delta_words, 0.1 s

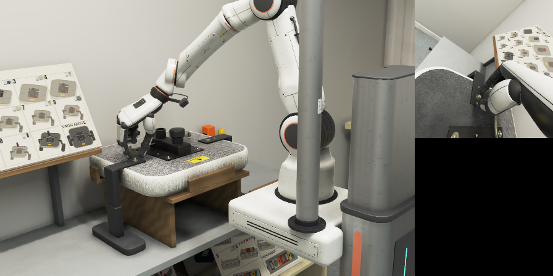R -249 465 1499, -12 98 17, -91 -4 -41, 5, tips 22 47 176, 22 86 178, 9 61 104, -14 59 91, -30 55 83. Base. Camera 748, -1 27 96, 100 3 0

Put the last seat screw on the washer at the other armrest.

R up 15 cw 1 open 1t500501500i500500500m500501501r500500501l500500501 B500500500
